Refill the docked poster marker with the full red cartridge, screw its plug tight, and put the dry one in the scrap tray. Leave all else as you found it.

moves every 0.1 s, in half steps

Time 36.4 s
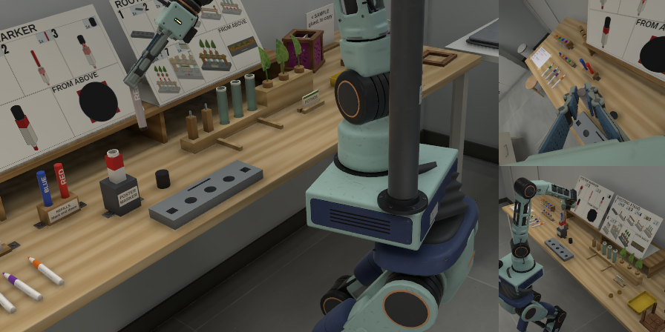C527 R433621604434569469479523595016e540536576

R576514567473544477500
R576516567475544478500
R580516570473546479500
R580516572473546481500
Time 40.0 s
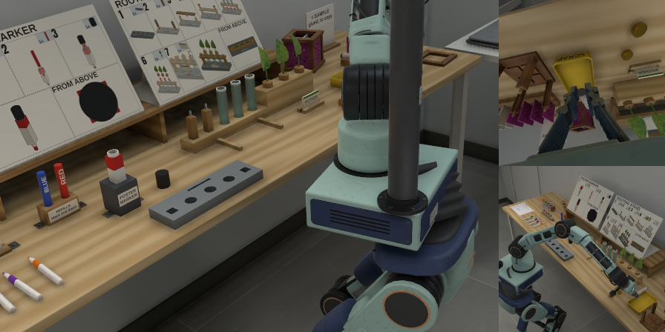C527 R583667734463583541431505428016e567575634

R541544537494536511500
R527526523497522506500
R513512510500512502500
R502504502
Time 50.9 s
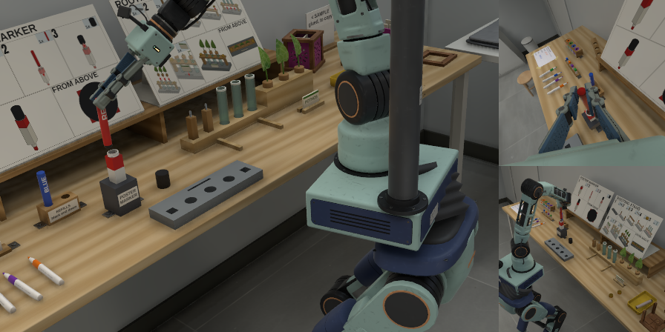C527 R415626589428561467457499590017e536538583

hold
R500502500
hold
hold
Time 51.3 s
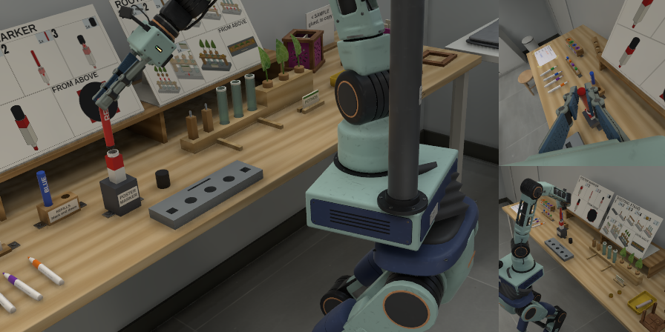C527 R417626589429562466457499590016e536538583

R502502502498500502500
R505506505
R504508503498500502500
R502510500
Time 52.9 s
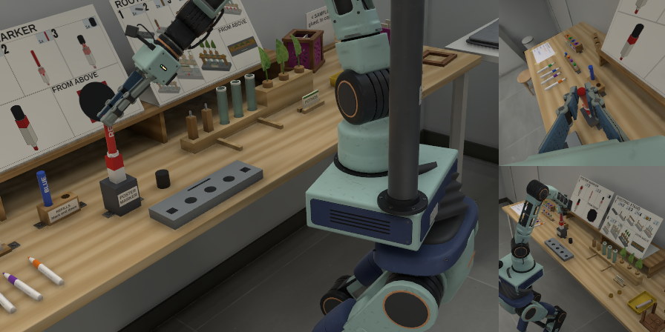C527 R417638590428560465457500590017e533541590

R500560498
R500560498
R500548500
R500534500
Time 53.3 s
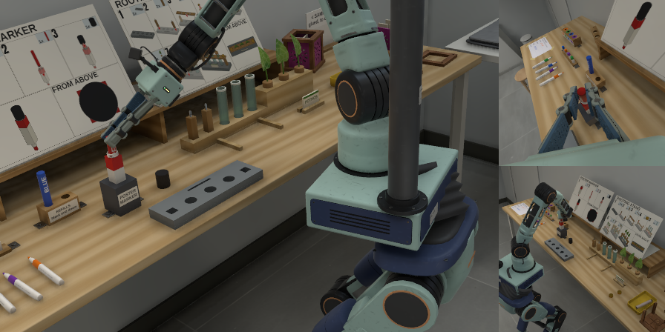C527 R417650589428560465457500590017e530546599

R502522500
R502512500500500500533
R500504500
hold
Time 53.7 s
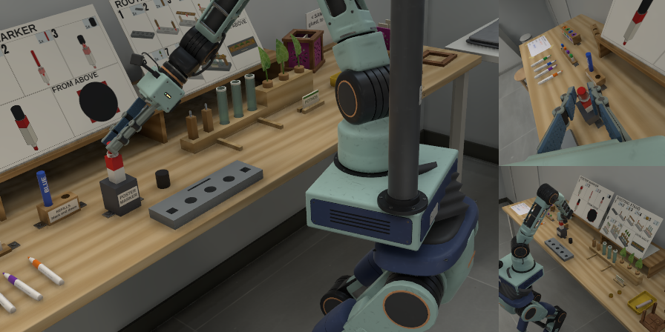C527 R417652589428560465457501590033e529548602

hold
hold
hold
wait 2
R509494506
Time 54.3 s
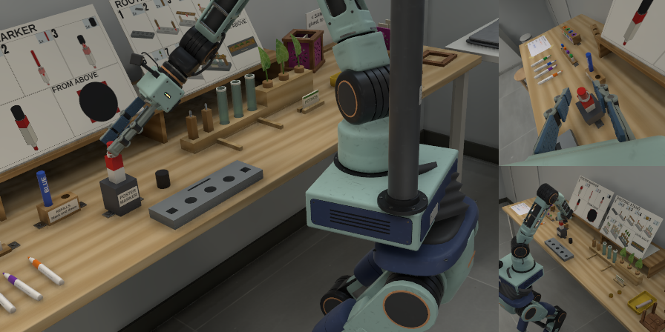C527 R417652589428560465457500590050e529548602

R520488511502498498500
R531490519509494493500
R534500526518488487500
R530516529528482478500
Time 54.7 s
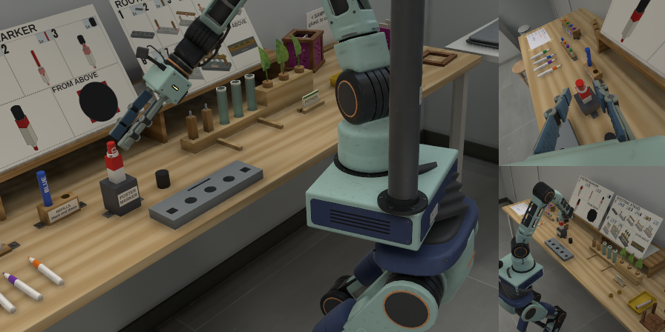C527 R423651593433566467453496588050e531544596

R523532530533478473500
R520540530535476469500
R521540530537474470500
R521538530535472469500
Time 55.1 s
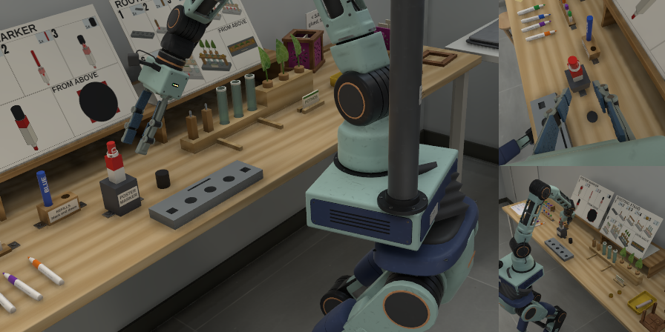C527 R428658600454585476436487576050e524544590

R521540532531472469500
R519540531528472466500
R521540530528470466500
R520536528526470468500
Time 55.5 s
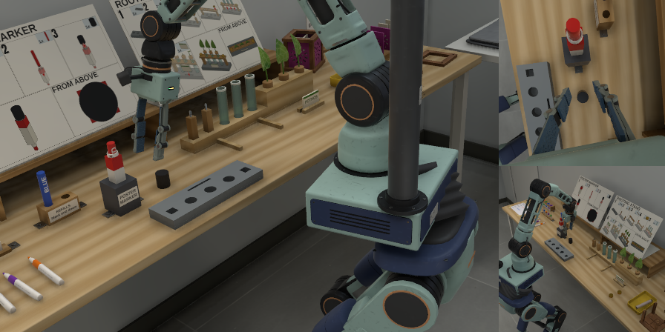C527 R432665606478597487420490559050e513548587

R520534528523472469500
R515526521518480475500
R508516511511488484500
R505508505505494493500
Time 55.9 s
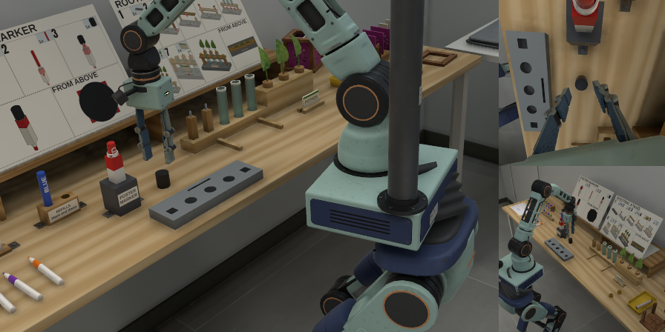C527 R436672611500600500410500543050e504552586

R502504502502498498500
hold
hold
R500520498
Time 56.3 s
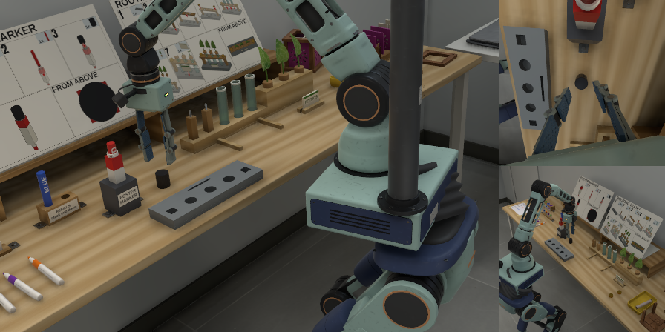C527 R436672611501600501409500542050e504553585

R501540496
R499556496
R499558496
R500544498
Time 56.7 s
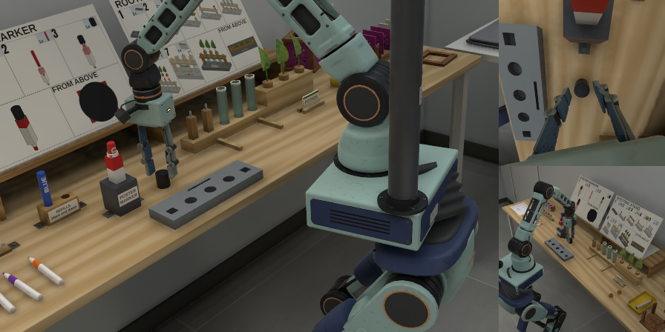C527 R436683611501600501409501542050e499557587

R500522500
R500508500
hold
hold
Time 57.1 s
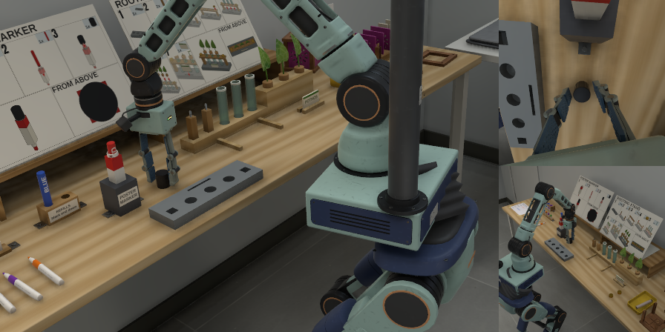C527 R436686611501600501409500542050e498558588

R500500500500500500470
hold
hold
hold
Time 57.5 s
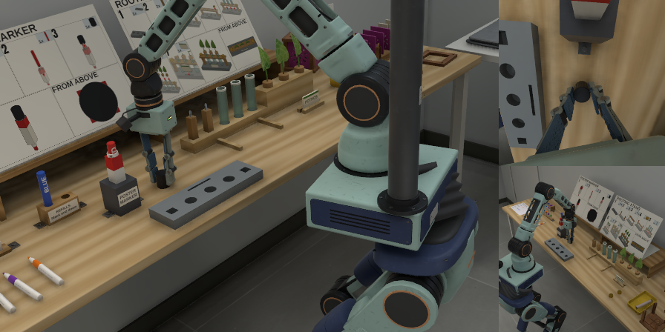C527 R436686611501600501409500542031e498558588

hold
hold
hold
hold
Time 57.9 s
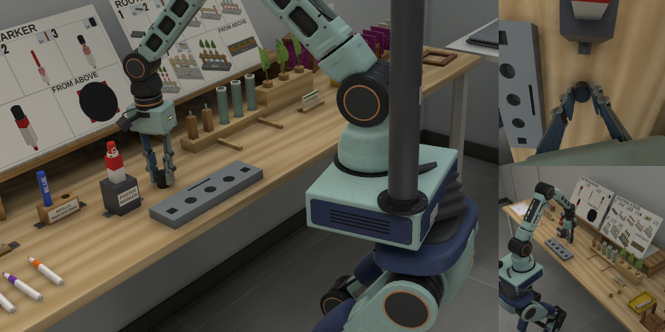C527 R436686611501600501409500542031e498558588

R500488498
R498472498500496500500
R495448495500490500500
R493428493500484500500
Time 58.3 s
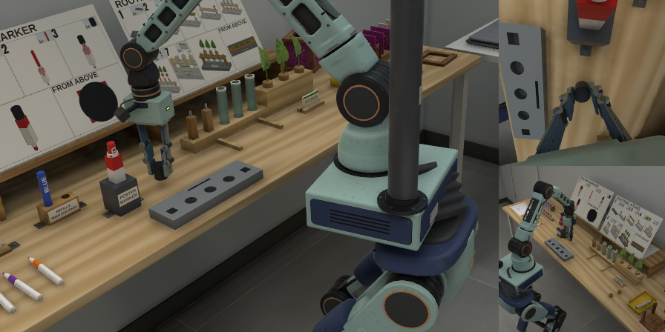C527 R435678610501600501407500537030e500555587

R490414488500476500500
R486408486498470500500
R484406485498470498500e523478482
R483408483498470498500
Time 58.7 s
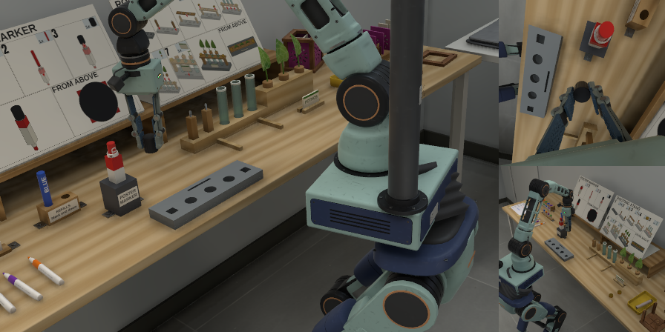C527 R433658607501600501401500517030e507550583

R481412479500468500500
R478422476500468500500
R465446464498470498500
R453468452498470498500
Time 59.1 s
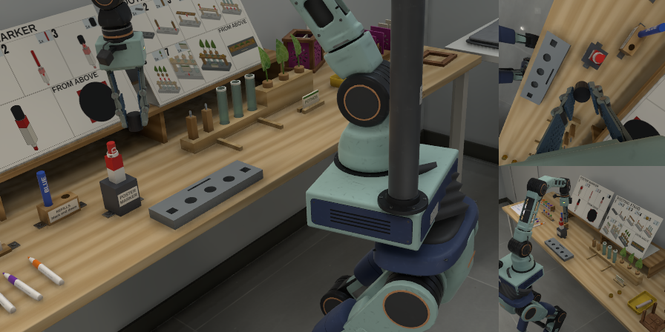C527 R426643600501600501400501492030e509548581

R447488443500472500500
R448498443500474500500
R459502455500480500500
R474502471500488502500
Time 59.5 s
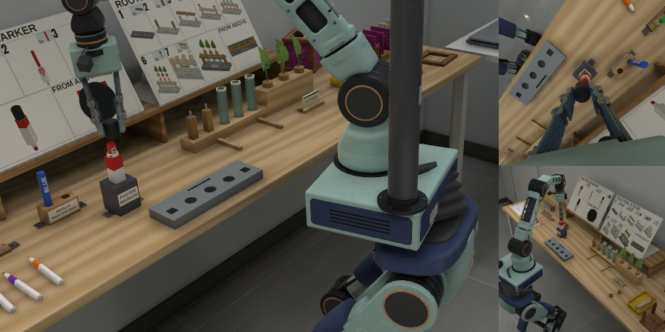C527 R416642589502600501403502476030e501552579

R488500488
hold
hold
hold
R500504500
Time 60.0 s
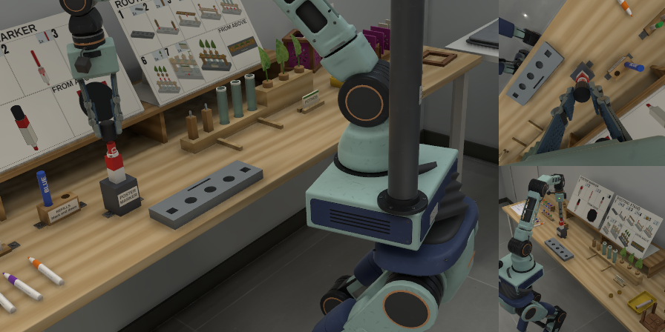C527 R415642588501600501403501474030e500553579

R498510500
R498518500
R500524498
R500524498
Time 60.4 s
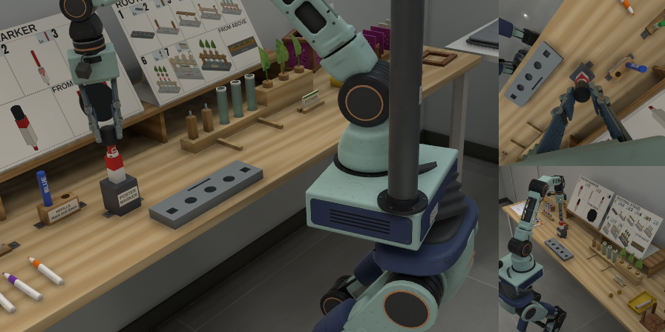C527 R415645588501600501403501474030e499554579

R500520500
R500512500
hold
hold
hold
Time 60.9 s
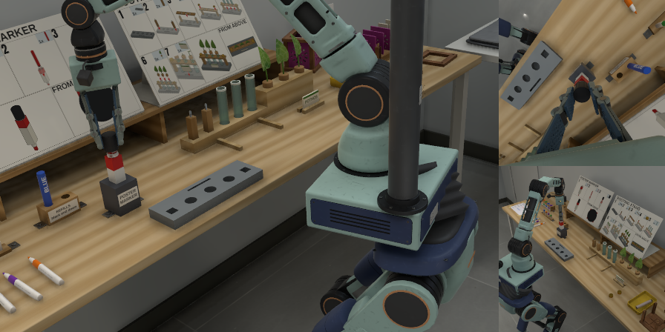C527 R415649588501600501403501474030e499554579

hold
R500504500
R502506500
R502508500
R500508500
